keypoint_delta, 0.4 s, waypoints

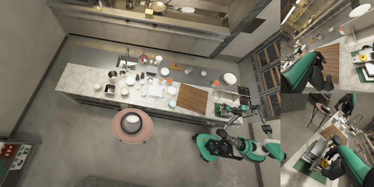R 1608 1691 429, -1 100 0, -99 -1 17, 35, tips 15 21 124, 24 71 125, 6 72 125, -10 40 66, -22 39 59. L 1311 1595 413, -1 100 0, 22 0 -98, 26, tips 16 -18 106, 17 -76 107, 6 -43 74, -10 -40 66, -21 -39 59. Base. Camera 1925, 5 93 37, 100 -5 0

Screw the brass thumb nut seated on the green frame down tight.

R498501498487501502512501498t500506500i500492500m500492500r500500500l500500499 L500500500501500495499500504t500500501i500500501m500500500r500500499l501500499 B500500500
